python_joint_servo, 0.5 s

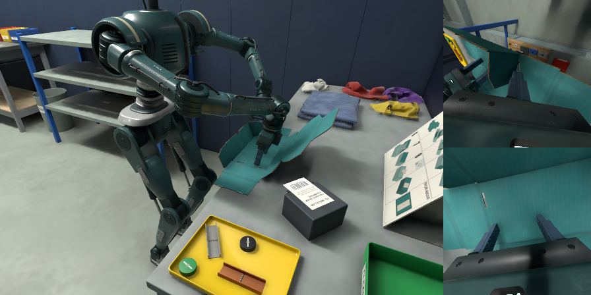R joints 70 10 -90 61 84 -85 51, 487 -40 817, -21 0 -98, -2 100 0, 79. L joints 61 58 -93 108 86 -28 32, 430 133 835, 24 -64 -73, 24 77 -59, 0. Torso joints 417. Base. Camera 730 -848 1341, -39 77 -50, 89 45 0
right.servo_j([1.226, 0.170, -1.572, 1.069, 1.467, -1.491, 0.883])
right.gripper.move(0.079)
left.servo_j([1.058, 1.016, -1.626, 1.886, 1.499, -0.492, 0.551])
left.gripper.move(0.000)
torso.move(0.417)
base.move(0.000, 0.000, 0.000)

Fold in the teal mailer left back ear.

right.servo_j([1.211, 0.166, -1.581, 1.057, 1.466, -1.489, 0.868])
right.gripper.move(0.080)
left.servo_j([1.046, 0.950, -1.465, 1.476, 2.085, -0.840, 0.033])
